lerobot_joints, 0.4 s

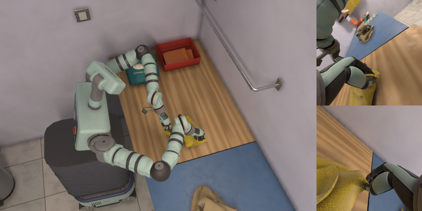R joints 106 69 -83 108 87 -89 110, 620 -200 880, 3 0 -100, 97 -24 3, 2, tips 13 34 103, 17 48 105, 4 49 104. L joints 122 41 -90 113 88 -52 62, 461 -93 879, 2 0 -100, -48 88 -1, 1, tips 14 -35 103, 18 -48 105, 3 -48 104. Torso joints 119. Base. Camera 249 -884 2265, 12 56 -82, 98 -22 0
{"right_j1.pos": 106.3, "right_j2.pos": 68.8, "right_j3.pos": -82.8, "right_j4.pos": 108.0, "right_j5.pos": 86.9, "right_j6.pos": -88.8, "right_j7.pos": 109.6, "right_grip.pos": 3, "right_thumb_x.pos": 13.3, "right_thumb_y.pos": 33.8, "right_thumb_z.pos": 103.1, "right_index_x.pos": 17.2, "right_index_y.pos": 48.2, "right_index_z.pos": 105.1, "right_middle_x.pos": 3.5, "right_middle_y.pos": 48.8, "right_middle_z.pos": 104.3, "left_j1.pos": 121.9, "left_j2.pos": 41.0, "left_j3.pos": -90.2, "left_j4.pos": 112.6, "left_j5.pos": 88.3, "left_j6.pos": -52.3, "left_j7.pos": 61.7, "left_grip.pos": 1, "left_thumb_x.pos": 14.0, "left_thumb_y.pos": -35.0, "left_thumb_z.pos": 102.9, "left_index_x.pos": 18.1, "left_index_y.pos": -48.3, "left_index_z.pos": 104.9, "left_middle_x.pos": 3.2, "left_middle_y.pos": -48.1, "left_middle_z.pos": 103.8, "t1.pos": 119.1, "forward.pos": 0.0, "left.pos": 0.0, "turn_left.pos": 0.0}

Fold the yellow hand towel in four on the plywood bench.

{"right_j1.pos": 109.3, "right_j2.pos": 70.4, "right_j3.pos": -80.7, "right_j4.pos": 108.3, "right_j5.pos": 89.7, "right_j6.pos": -90.0, "right_j7.pos": 106.1, "right_grip.pos": 0, "right_thumb_x.pos": 14.3, "right_thumb_y.pos": 46.2, "right_thumb_z.pos": 98.2, "right_index_x.pos": 16.8, "right_index_y.pos": 38.9, "right_index_z.pos": 101.6, "right_middle_x.pos": 3.6, "right_middle_y.pos": 45.3, "right_middle_z.pos": 103.2, "left_j1.pos": 124.5, "left_j2.pos": 46.7, "left_j3.pos": -88.0, "left_j4.pos": 113.8, "left_j5.pos": 96.0, "left_j6.pos": -52.8, "left_j7.pos": 53.9, "left_grip.pos": 0, "left_thumb_x.pos": 14.0, "left_thumb_y.pos": -46.1, "left_thumb_z.pos": 97.9, "left_index_x.pos": 17.2, "left_index_y.pos": -38.8, "left_index_z.pos": 101.3, "left_middle_x.pos": 3.3, "left_middle_y.pos": -46.4, "left_middle_z.pos": 103.0, "t1.pos": 119.1, "forward.pos": 0.0, "left.pos": -0.2, "turn_left.pos": 0.0}
